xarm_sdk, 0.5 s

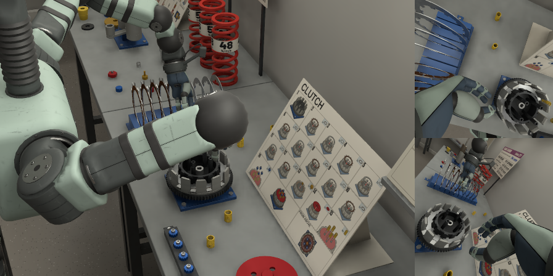R 453 51 193, -2 19 -98, 63 77 13, 30, tips 13 18 104, 20 60 105, 5 61 105, -8 34 56. L 452 300 146, -20 -85 -48, -31 -41 86, 13, tips 13 -26 104, 20 -52 105, 5 -52 105, -9 -34 55. Base. Camera 52 -1069 1054, 26 78 -57, 95 -32 -1
right.set_servo_cartesian([453.3, 51.5, 193.3, 172.5, -7.8, 141.7])
right.set_gripper_position(311)
right.move_thumb(12.7, 18.2, 104.3)
right.move_index(19.6, 60.1, 105.1)
right.move_middle(5.1, 60.6, 105.0)
right.move_ring(-8.3, 33.9, 55.9)
left.set_servo_cartesian([451.9, 300.5, 145.7, 119.2, -10.4, -18.9])
left.set_gripper_position(139)
left.move_thumb(12.8, -26.2, 104.0)
left.move_index(19.7, -52.1, 105.1)
left.move_middle(5.1, -51.8, 105.4)
left.move_ring(-8.6, -33.5, 55.3)
base.move(0.0, 0.0, 0.0)

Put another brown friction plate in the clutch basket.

right.set_servo_cartesian([453.3, 51.4, 192.9, 172.5, -7.8, 141.7])
right.move_thumb(12.8, 18.4, 104.2)
right.move_index(19.6, 60.1, 105.0)
right.move_middle(5.1, 60.6, 104.8)
right.move_ring(-8.4, 34.7, 55.4)
left.set_servo_cartesian([455.4, 337.3, 165.6, 134.6, -14.9, -36.7])
left.set_gripper_position(141)
left.move_thumb(12.8, -26.3, 104.0)
left.move_index(19.5, -52.3, 105.3)
left.move_middle(4.8, -52.2, 105.5)
left.move_ring(-8.7, -34.3, 54.7)
